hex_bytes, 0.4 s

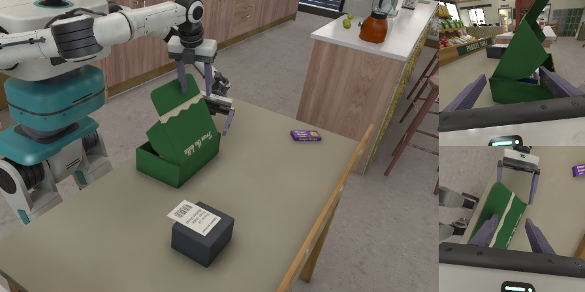R -22 465 1038, 13 96 25, 97 -7 -23, 66. L 17 628 1106, -19 17 -97, -98 -12 17, 128. Base. Camera 1543, 6 54 84, 99 -10 0

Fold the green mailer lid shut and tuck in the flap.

87E7DC8268158027C97BC7E682E77B8418047F60008137FE7FA
